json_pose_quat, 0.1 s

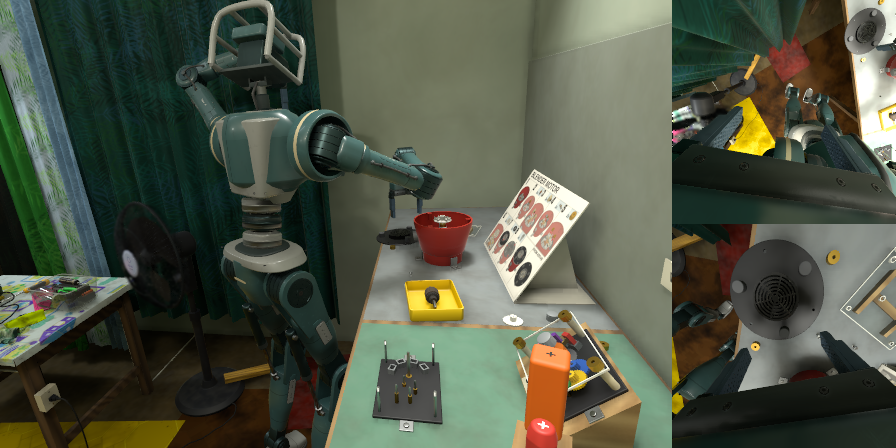R 510 -126 117, 0 0 -100, 90 -44 -1, 97. L 247 252 523, 0 0 -100, 0 -100 0, 110. Base. Camera -627 -983 541, 64 70 -30, 72 -69 -8
{"right": {"position": [0.510, -0.126, 0.117], "rotation": [0.003, -0.849, -0.529, 0.001], "gripper": 0.097}, "left": {"position": [0.247, 0.252, 0.523], "rotation": [0.000, -1.000, 0.000, -0.001], "gripper": 0.110}, "base": [0.000, 0.000, 0.000]}

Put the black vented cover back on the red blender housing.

{"right": {"position": [0.523, -0.089, 0.084], "rotation": [0.003, -0.848, -0.529, -0.002]}}
